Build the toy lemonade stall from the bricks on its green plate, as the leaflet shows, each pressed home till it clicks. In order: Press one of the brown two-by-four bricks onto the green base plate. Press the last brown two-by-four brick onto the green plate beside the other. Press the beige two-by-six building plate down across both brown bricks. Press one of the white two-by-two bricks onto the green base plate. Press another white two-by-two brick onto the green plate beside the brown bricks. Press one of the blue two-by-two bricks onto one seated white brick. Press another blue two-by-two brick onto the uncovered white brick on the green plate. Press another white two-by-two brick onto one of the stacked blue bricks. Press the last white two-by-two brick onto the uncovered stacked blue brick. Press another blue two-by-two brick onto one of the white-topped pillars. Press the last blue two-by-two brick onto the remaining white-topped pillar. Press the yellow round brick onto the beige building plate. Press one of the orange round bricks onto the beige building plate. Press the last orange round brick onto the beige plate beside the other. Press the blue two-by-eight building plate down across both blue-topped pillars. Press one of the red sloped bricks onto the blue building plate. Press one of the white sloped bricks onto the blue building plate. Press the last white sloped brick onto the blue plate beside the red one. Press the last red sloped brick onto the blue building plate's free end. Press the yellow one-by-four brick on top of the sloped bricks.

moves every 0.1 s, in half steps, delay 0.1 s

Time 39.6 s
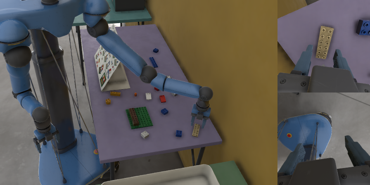C540 R396797491500600500425500434094e351758554 L596788528500600500405500531050e524727561

L501514497
L500530496500502500500
L500536496
L500534500
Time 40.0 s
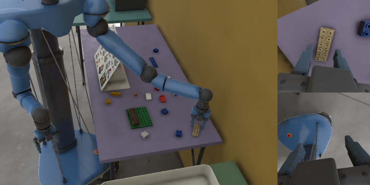C540 R396797491500600500425500434094e351758554 L596793527499600500405499532050e525725561

L500526500
L500518500
L500508500
hold
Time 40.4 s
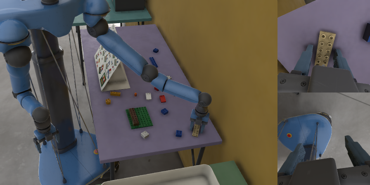C540 R396797491500600500425500434094e351758554 L596798527499600500405500532050e525724560

hold
L500500500500500500460
L500500500500500500460
L500500500500500500460
hold
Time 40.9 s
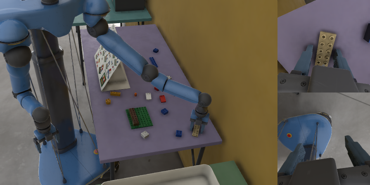C540 R396797491500600500425500434094e351758554 L596798527500600500405500532050e525724560

hold
L498500501500500500461
hold
L500500500
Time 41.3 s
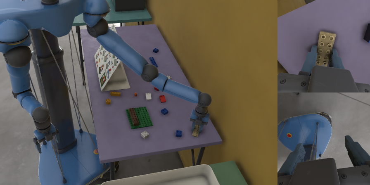C540 R396797491500600500425500434094e351758554 L596798527500600500405500532031e525724560

hold
hold
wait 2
R500498500 L500496500
R500490500e500490500 L500490500e500492500
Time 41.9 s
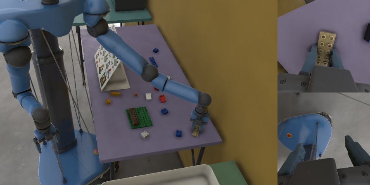C540 R396797491500600500425500434094e351758554 L596798527500600500405500532031e525724560

R500480500e500478500 L498480501e500480500
R500470500e500468500 L498470501e500468500
R498462501e500462500 L500460500e500462500
R498454501e502460499 L500452500e498462501
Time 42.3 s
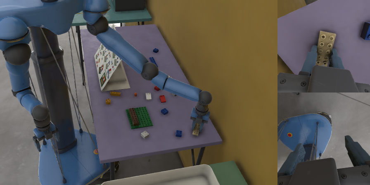C540 R396791491500600500425500434094e351751554 L596793527499600500405500532031e525718560

R500448500e501460497 L500448500e496464502
R500454500e501460497 L500456500e498462501
R500460500e500460500 L500460500e500460500
R500462500e500460500 L500460500e500460500
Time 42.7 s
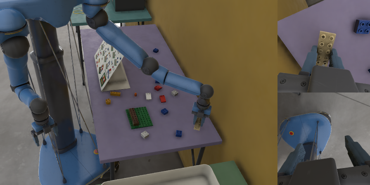C540 R396781491500600500425500434094e351742554 L596782527500600500405500532031e525709560

R500460500e500460500 L500458500e500462500
R500462500e500460500 L498462501e500462500
R500460500e500460500 L498462501e500460500
R500458500e500460500 L500458500e500460500
